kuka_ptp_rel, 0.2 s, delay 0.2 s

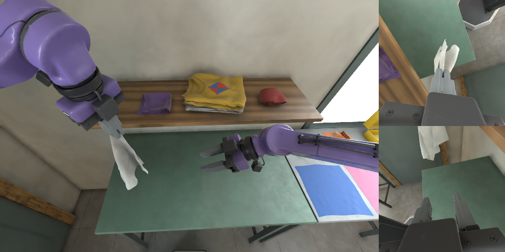R joints 115 64 55 129 -30 -34 -55, 392 -50 296, 2 84 -54, 100 -1 2, 42. L joints 144 54 72 120 89 114 83, 376 170 462, 8 -6 -99, -84 54 -10, 2. Torso joints 839. Base. Head 0 48. Camera 129 0 753, 67 0 -74, 0 -100 0

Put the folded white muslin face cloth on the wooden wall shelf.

R: PTP_REL {A1 -4.39, A2 -1.23, A3 2.90, A4 -0.78, A5 2.14, A6 2.10, A7 -4.22}
R: GRIP(45.0)
L: PTP_REL {A1 0.11, A2 -0.39, A3 0.10, A4 0.17, A5 -0.08, A6 0.00, A7 5.00}
L: GRIP(0.0)
